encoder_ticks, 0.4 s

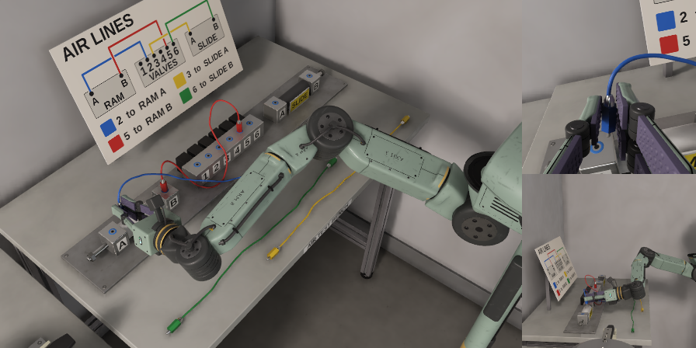R joints -19 111 -111 81 37 -89 -62, 794 494 949, 98 1 -21, -3 -98 -19, 13. Torso joints 558. Base. Camera 45 873 1879, 47 -51 -72, -73 -68 0
1832,3305,779,2973,2469,1039,1339,13,558,0,0,2048

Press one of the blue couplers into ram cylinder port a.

1783,3260,694,2933,2318,1048,1283,0,557,0,0,2048
